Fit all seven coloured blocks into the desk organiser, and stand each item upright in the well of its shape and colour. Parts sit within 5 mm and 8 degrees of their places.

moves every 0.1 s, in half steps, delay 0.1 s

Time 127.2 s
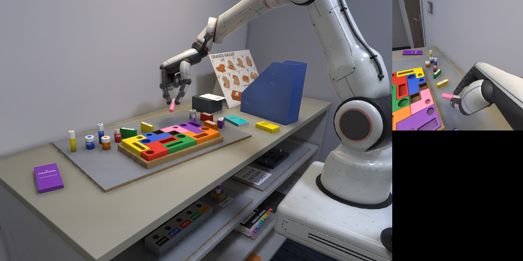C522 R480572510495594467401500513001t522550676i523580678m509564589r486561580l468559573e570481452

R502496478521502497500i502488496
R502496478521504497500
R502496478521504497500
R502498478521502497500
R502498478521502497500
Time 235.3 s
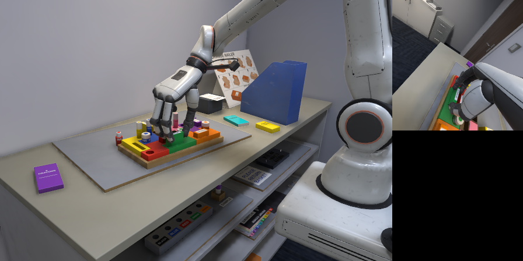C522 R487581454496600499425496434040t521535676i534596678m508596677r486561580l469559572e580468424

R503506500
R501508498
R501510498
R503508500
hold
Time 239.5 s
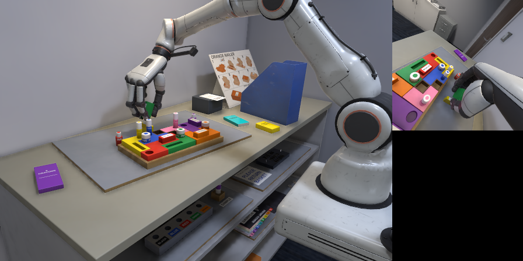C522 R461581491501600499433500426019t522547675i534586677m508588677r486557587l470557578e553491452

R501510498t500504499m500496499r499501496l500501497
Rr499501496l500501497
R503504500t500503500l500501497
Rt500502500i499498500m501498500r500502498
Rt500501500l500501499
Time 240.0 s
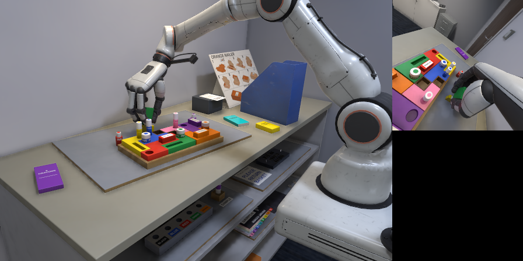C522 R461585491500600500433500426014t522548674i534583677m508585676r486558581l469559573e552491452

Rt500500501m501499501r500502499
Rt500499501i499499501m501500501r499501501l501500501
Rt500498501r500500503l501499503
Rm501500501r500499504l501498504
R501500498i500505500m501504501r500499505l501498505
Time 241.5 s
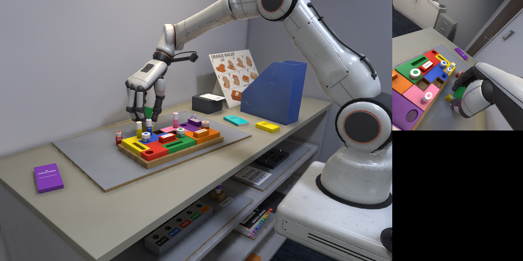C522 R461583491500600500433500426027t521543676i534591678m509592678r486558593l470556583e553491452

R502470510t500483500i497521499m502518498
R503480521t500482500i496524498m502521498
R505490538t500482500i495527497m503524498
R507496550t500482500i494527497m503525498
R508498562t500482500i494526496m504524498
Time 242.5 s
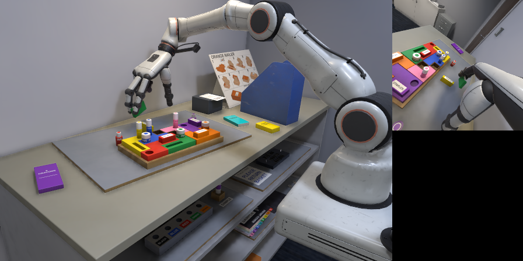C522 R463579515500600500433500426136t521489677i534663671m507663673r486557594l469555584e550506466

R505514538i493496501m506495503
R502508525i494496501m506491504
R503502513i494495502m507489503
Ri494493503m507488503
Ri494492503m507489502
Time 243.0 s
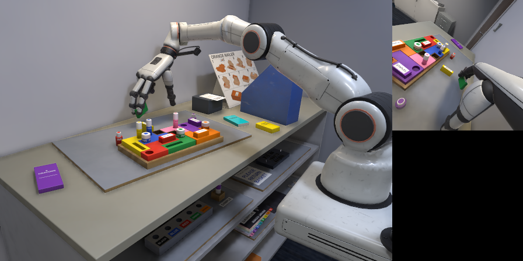C522 R464582524500600500433500426136t521484675i534657673m507660676r486557594l469555584e548518472

Ri494489503m507490502
Ri494489503m507492501
R501498498i494490503
Ri494491502
R500498497i494492502
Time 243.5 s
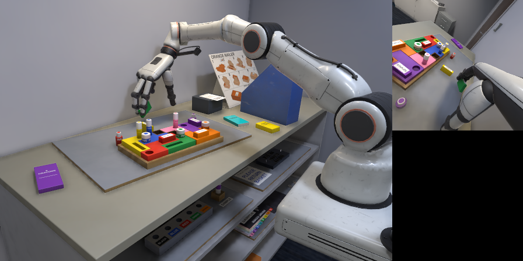C522 R464582524500600500433500426136t521484675i533643678m508646679r486557594l469555584e548517472

Ri494493501m507502499
Ri494494501m508503499
Rm508504499
Rm508504499
hold
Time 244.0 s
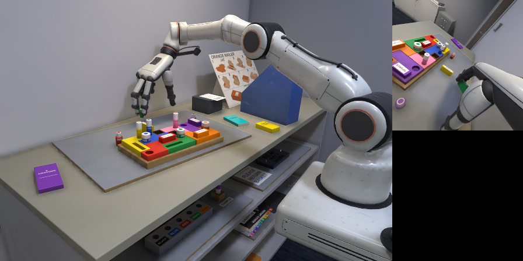C522 R463582524500600500433500426136t521484675i533636680m509647679r486557594l469555584e548517472

Rm506500499
Rt499489496i501506499m500507499
Rt499487495i503506499m498507499
Ri504506499m497507499
Rt500494497i504506498m497507498
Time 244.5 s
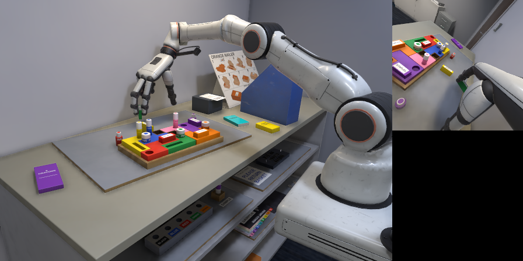C522 R463582524500600500433500426136t520476672i532636680m512658677r486557594l469555584e548517472

Rt500497498i500506498m497507498
Rt500497498i498507498m497507498
Ri497507498m498506498
Ri498506498m498506498
Rt500499500i499506498m499505498
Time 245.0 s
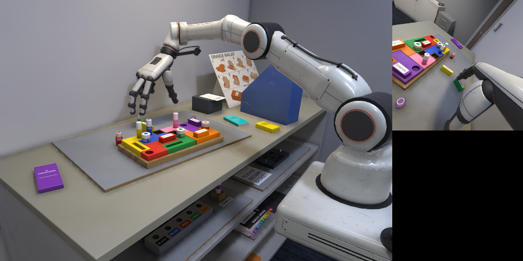C522 R463582524500600500433500426136t520468668i533646677m507669674r486557594l469555584e548517472

Ri500506498m499504499
Ri500506498
Ri500506498m500502500
Ri500506497m500502499
Rt501517507i502493503m503477506
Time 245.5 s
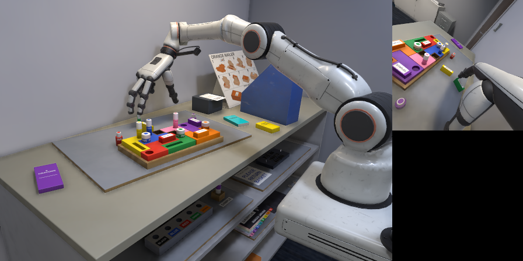C522 R463582524500600500433500426136t520467668i532656674m506675672r486557594l469555584e548517472

hold
Ri501491504m502479505
Ri500497501
Rm500497500
hold
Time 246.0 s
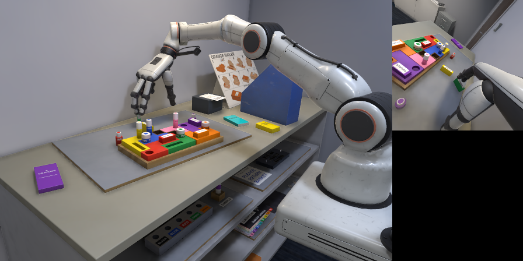C522 R463582524500600500433500426136t521484675i533648677m509650678r486557594l469555584e548517472

hold
hold
hold
R502492491t500505502i500497500m500494500
R501488480t500511502i500491500m500489500
R497488453t500512501i501492499m500488500
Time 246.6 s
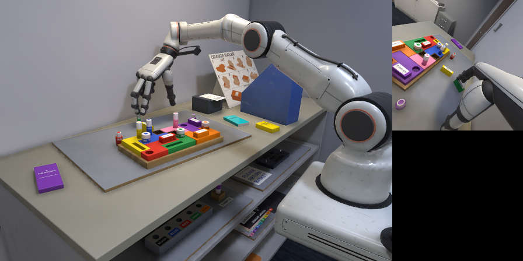C522 R463581523500600500433500426135t521487676i533640680m509646678r486557594l469555584e548516472

R494494427t500511500m500488500
R492496404502500501500t500509499i501494499m500488500
R494498396t500511500i500489500m500488500
R494502398t500512500i500488500m500488500
R495510415t500512500i500488500m500488500
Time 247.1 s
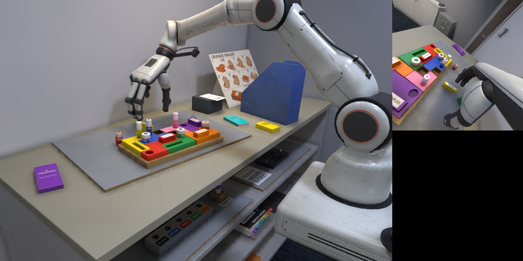C522 R462581501499600501432500426099t521505677i534626678m509626678r486557594l469555584e551497459

R497516445t500511500i500488500m500488500
R499516473t500510500i500488500m500488500
R501510490t500510500i500488500m500488500
R501504496t500510500i500488500m500488500
R501500498t500509500i500488500m500488500
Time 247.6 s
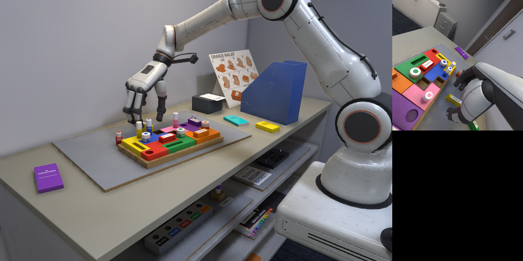C522 R461585491499600501432500426063t521523677i534608678m509606678r486557594l469555584e553490452

R502500501t500509500i500488500m500488500
Rt500510500i500487500m500488500
Rt500510500i500494500m500495500
Rt500511500i500495500m500496500
Rt500501500l501500500
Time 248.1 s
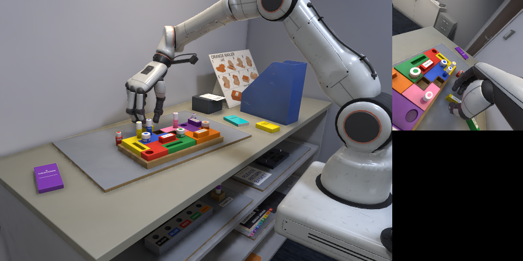C522 R461585491499600501432500426032t521537677i534591678m509591678r486557594l469555584e552491452

Rt500503499i499495499m500495499r500500498l501500498
Rt500503500i500499500m500499500r499500500l501500500
R501502498t500504500i500499500m500499500
R501508498t500507499i500498499m500498499r500500498l500500499
R503514500t499500500i500501500m500501500r500500501l500500501
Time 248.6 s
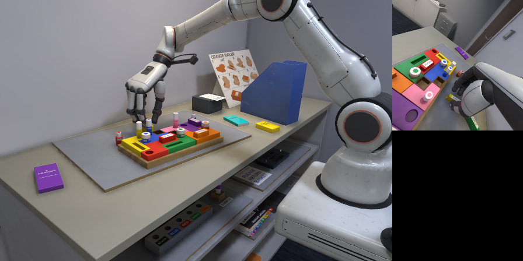C522 R461585491499600501432500426023t522543677i534588678m509587678r485557594l470555584e552491452

R503516500t500500501r500500501
R503514500t500499501
R501508498
R501504498
hold
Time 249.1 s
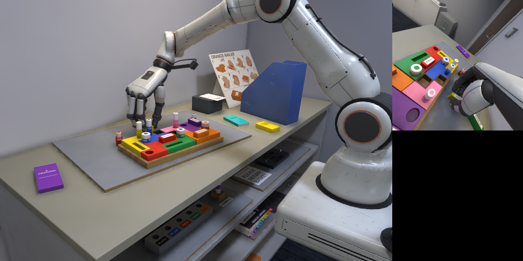C522 R461589491499600501432500426023t521544677i534589678m509588678r486557594l470555585e552492453

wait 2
Rt500507500i500495500m500495500
hold
Rt500506500i500495500m500495500
Rt500506500i500495500m500495500
Rt500505500i500495500m500495500
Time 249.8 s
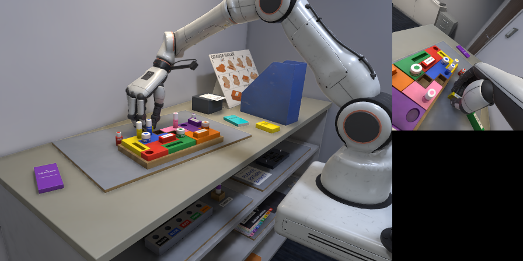C522 R461589491499600501432500426011t521551677i534584678m509583678r486557594l470555585e552492452

Rt500501500i500497500m500499500
Rt500506498i499498499m500499499r500500499l501500499
Rt501511496i499496498m500497498r500500496l501500496
Rt501515495i499495498m500494497
Rt501513496i499494498r500500496l501501496
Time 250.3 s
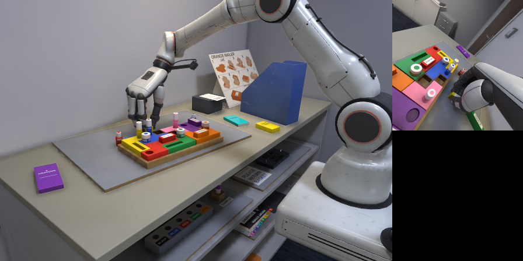C522 R461589491499600501432500426007t521553677i534582678m509582678r486557593l470555583e552492452

Ri498493498m500493497r500500496l501501496
Rr500500496
Rr500501496l500501497
Rr500501496l500501497
hold
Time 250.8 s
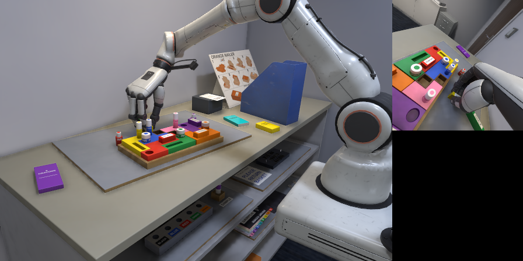C522 R461589491499600501432500426006t521554677i533581678m509581678r486557586l470557577e552492453

R503494500r500501496l500501497
R503488500
R501470498
R501444498r499502498l500501498
R502420488
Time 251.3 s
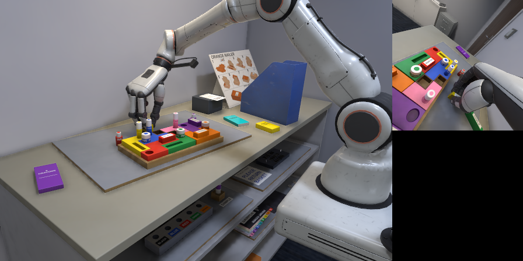C522 R461587491499600501432500426006t521554677i533581678m509581678r486558581l469558574e552491452

R502408473
R503412450498502499500r500502499
R504428427497506500500
R505454413497508500500
R506478406499506502500
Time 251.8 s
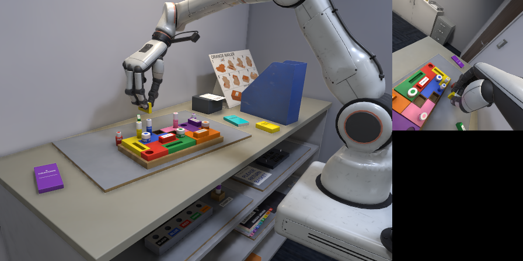C522 R461565480499600500431499428006t521554677i533581678m509581678r486561579l469559572e559482443

R506494403499506502500
R506498403497506500500
R505510410497506500500
R504532420499506502500
R506552440499504502500
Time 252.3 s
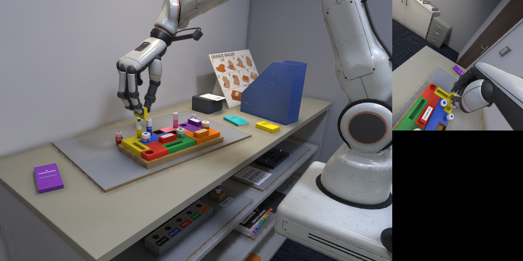C522 R462564454498600499426498432006t521554677i533581678m509581678r486561579l469559572e568472428

R505566463
R503560484499502502500
R502540494
R503518500499500502500
hold
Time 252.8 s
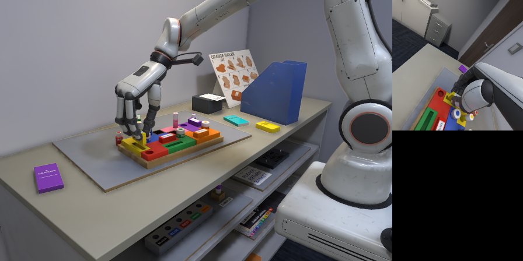C522 R462578445498600499425498434006t521554677i533581678m509581678r486561579l469559572e567472426

R502502501499500502500
hold
hold
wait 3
R503496503
hold
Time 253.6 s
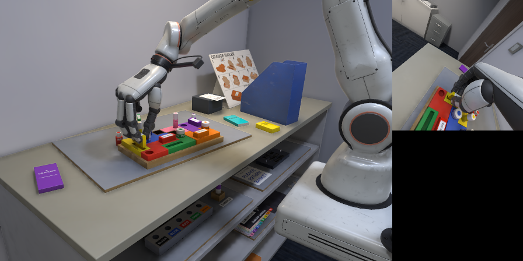C522 R462579445497600498425497434006t521554677i533581678m509581678r486561579l469559572e567472427

hold
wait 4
R501500498
R501504496
R501506496
R501504498
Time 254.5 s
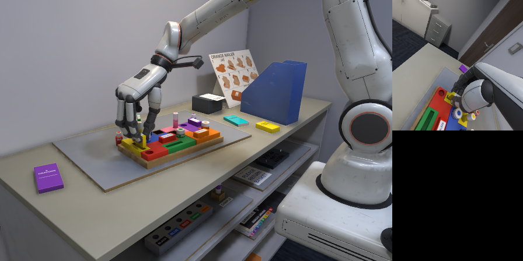C522 R462580445497600498425497434006t521554677i533581678m509581678r486561579l469559572e567472427

hold
R502500501
R502502501
R503502500
R503504500
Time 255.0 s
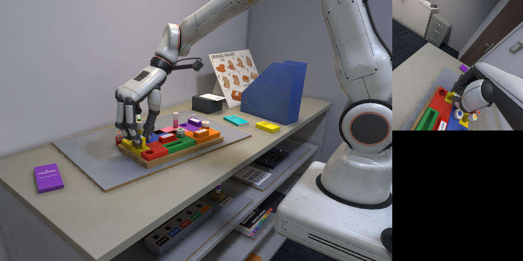C522 R462581445497600498425497434006t521554677i533581678m509581678r486561579l469559572e566473427

R503508500t502512496i500494498m499493497
R503510500
R503510500
R503508500
hold
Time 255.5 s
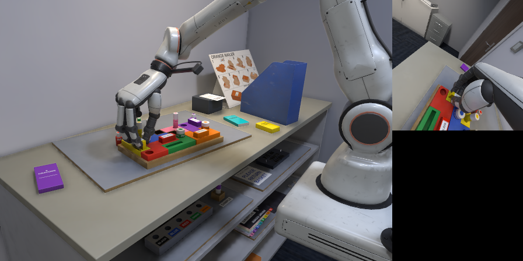C522 R462584445497600498425497434006t522553677i534581678m509581678r486561579l469559572e565473428

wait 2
Rt501506498i499497499m500497499
Rt500499500i500501500m500501500
hold
Rt500499500i500502500m500502500
Rt500498500i500502500m500502500
Rt500497500i500503500m500503500
Rt500491500i500508500m500508500r500499502l500499502
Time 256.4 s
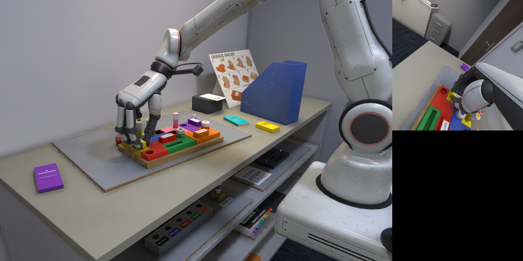C522 R462584445497600498425497434011t521551677i534583678m509584678r486561579l469559572e565473428

Rt500490500i500509500m500509500r500497509l501497508
Rm500506500r500498506l501498506
Ri499503500r500496506l501498508
Rr500497505l501499506
hold
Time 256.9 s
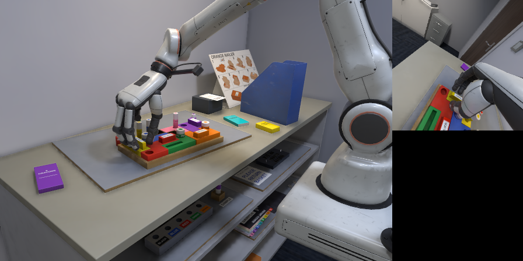C522 R462584445497600498425497434031t521541677i534593678m509593678r486558587l469556579e565473428

R502492501r500500503
R502482501r500501502
R499456504r500501502
R494426508r500501502l500500501
R479420525500502500500
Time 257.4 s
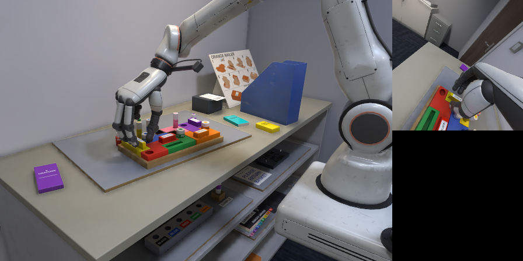C522 R462580445497600498425497434031t521540677i533593678m509593678r486556592l470556584e566473427

R461436543
R441470561501502496500
R430494571503504497500
R436530567501504498500
R447560557
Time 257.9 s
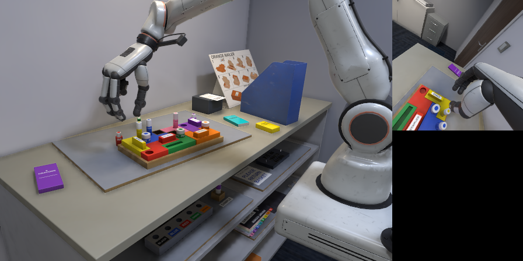C522 R450567458499600499423499436031t521540677i533593678m509593678r486557594l469556585e558478433

R465584539503502500500
R483594517
R495576503
R500548500
R503522500
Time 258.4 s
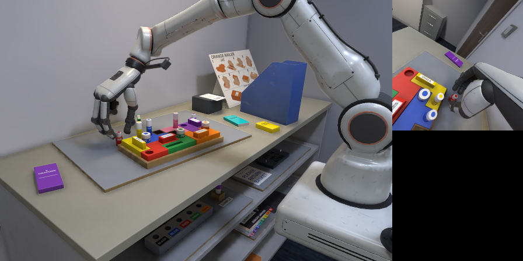C522 R441587466501600500422500437031t521540677i533593678m509593678r486557594l469556585e546489441

R503508500
hold
hold
R503500500
hold
hold
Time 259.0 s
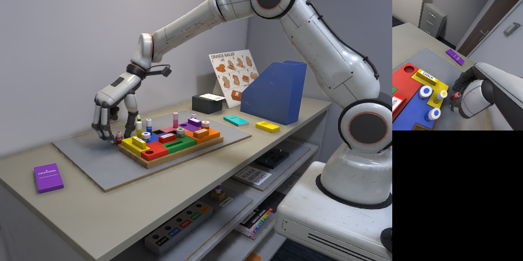C522 R441590466500600500422500437031t521540677i533593678m509593678r486557594l469556585e546489441

hold
R501498498
hold
R501496498
hold
R502496501500500503500
hold
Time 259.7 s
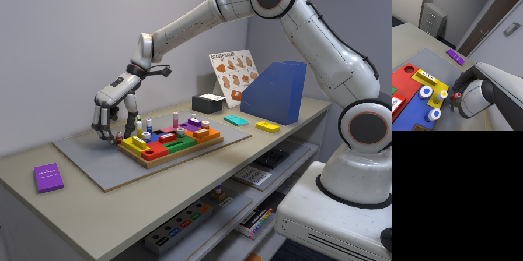C522 R441590466500600500422500437031t521540677i533593678m509593678r486557594l469556585e546489441

R503498500500500500500
hold
hold
hold
Rt500504500i500496500m500497500
Rt500506500i500494500m500495500
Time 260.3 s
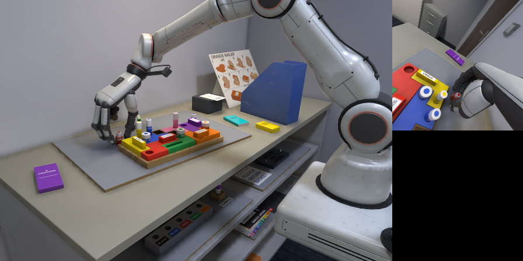C522 R441590466499600500422499437031t521540677i533593678m509593678r486557594l469556585e546489441

Ri500494500m500495500
Rt500505500i500494500m500495500
Rt500505500i500494500m500495500
Rt500505500i500494500m500495500
Rt500501500i500494500m500495500
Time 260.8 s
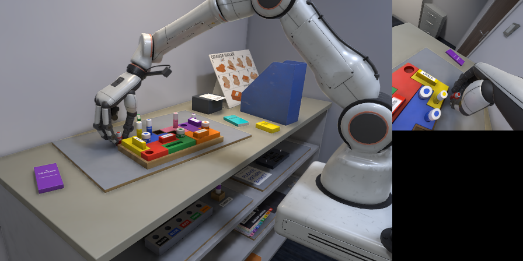C522 R441590466499600500422499437016t521548677i533584679m509585678r486557594l469556585e546489441

Rt500504499i500497499m500498499l501500499
Rt501511497i499496498m500497498r500501497l501500497
Rt502517495i499495497m500495497r500500496l501501496
Rt502517495i498493497m499494497r500500496
Ri498491497m499492497r500500496l501501496
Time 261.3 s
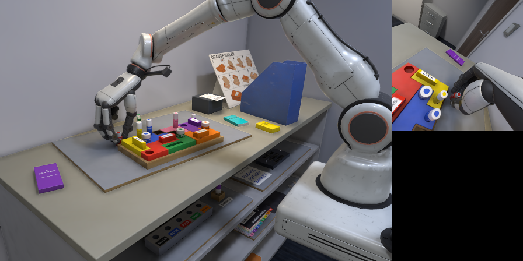C522 R441590466499600500422499437012t521550677i534582678m509584678r486557591l470556582e546489441

Rr500500496
Rr500500496l501501497
Rr500501496l500501497
hold
R502492501t501516495r499501496l500501497
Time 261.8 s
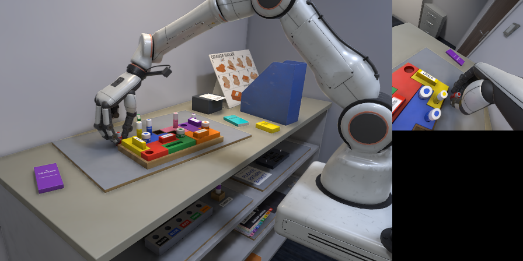C522 R441590466499600500422499437011t522550677i534582678m508583678r486557585l470558577e546489441

R503480500
R505456497r499501497l500501497
R509432492
R521412478r500502498l500501498
R536408463
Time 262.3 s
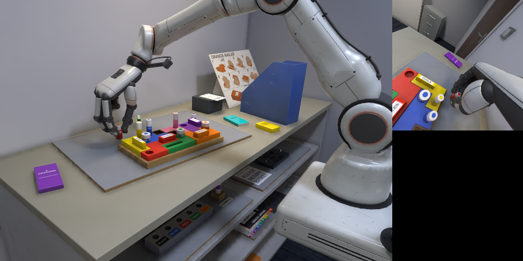C522 R442582466499600500422499437011t521550677i534582678m508583678r486559581l469559573e549486440

R552422447502500501500
R563446438r499502499
R569470430
R568492432499498502500
R567518433
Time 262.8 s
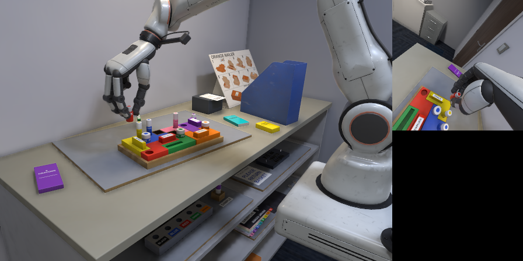C522 R455564452497600502422499437011t521550677i534582678m508583678r485561579l469560572e566473427

R563538441
R546556455
R530564470
R515550489
R505528497
